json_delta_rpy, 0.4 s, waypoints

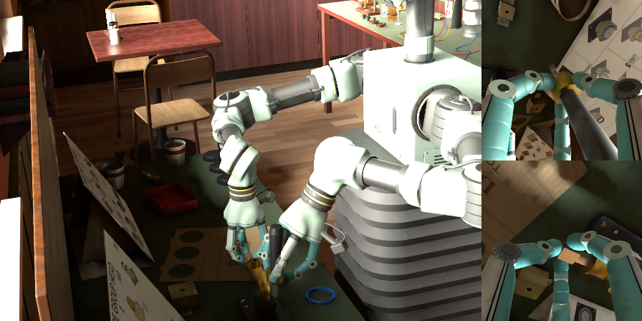R 458 27 89, 0 0 -100, -2 100 0, 9, tips 0 -8 142, 14 7 145, -13 6 144. L 469 338 219, 50 -3 -87, 47 85 24, 26, tips 0 22 146, 15 -8 144, -21 -11 146. Base. Camera 792 1542 952, -20 -91 -37, -97 24 -7

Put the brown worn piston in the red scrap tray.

{"right": {"position": {"x": 0.5, "y": -40.4, "z": 0.3}, "rotation": {"roll": -0.2, "pitch": 0.1, "yaw": -0.2}, "grip": 0.11, "thumb": {"thumb_x": 0.0, "thumb_y": 12.9, "thumb_z": -7.8}, "index": {"index_x": -32.2, "index_y": -14.8, "index_z": -24.5}, "middle": {"middle_x": 30.0, "middle_y": -13.6, "middle_z": -23.2}}, "left": {"position": {"x": -0.3, "y": -2.0, "z": 1.3}, "rotation": {"roll": 0.1, "pitch": -0.1, "yaw": 0.0}, "grip": 0.08, "thumb": {"thumb_x": -1.0, "thumb_y": -13.9, "thumb_z": -6.0}, "index": {"index_x": -11.0, "index_y": 6.0, "index_z": -6.0}, "middle": {"middle_x": 17.9, "middle_y": 13.9, "middle_z": -10.0}}, "base": {"forward": 0.1, "left": -0.1, "turn_left": 0.0}}
